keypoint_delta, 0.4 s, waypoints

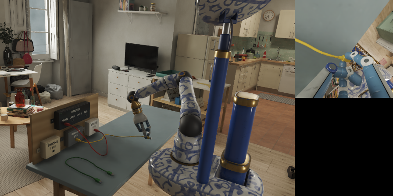R 40 641 1403, 38 91 -18, 83 -42 -37, 20, tips 0 28 102, 12 4 148, -12 4 147. Base. Camera 710, 2 27 96, 100 -8 0

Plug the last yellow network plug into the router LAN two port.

R480478514494494469460506466t500500500i484497492m516497492 B500500500
